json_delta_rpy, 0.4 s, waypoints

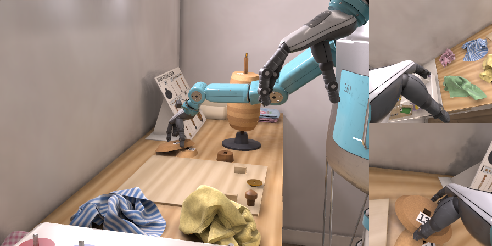R 502 -627 817, 11 21 -97, 42 -89 -14, 57, tips 15 -4 125, 15 91 126, 6 45 63. L 409 319 1169, 0 0 -100, -100 0 0, 96, tips 15 12 123, 21 -106 124, 4 -106 125. Base. Camera 685 982 1289, -13 -96 -24, -99 13 2

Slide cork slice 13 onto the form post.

{"right": {"position": {"x": -23.4, "y": 6.7, "z": 4.5}, "rotation": {"roll": -4.5, "pitch": -4.2, "yaw": -0.2}, "grip": 0.44, "thumb": {"thumb_x": 0.9, "thumb_y": 29.9, "thumb_z": 1.1}, "index": {"index_x": 2.3, "index_y": -28.2, "index_z": -1.9}, "middle": {"middle_x": 0.0, "middle_y": 0.1, "middle_z": 0.0}}, "left": {"position": {"x": -0.1, "y": -0.4, "z": -0.4}, "rotation": {"roll": 0.1, "pitch": 0.0, "yaw": 0.0}}, "base": {"forward": 0.1, "left": 0.1, "turn_left": 0.0}}
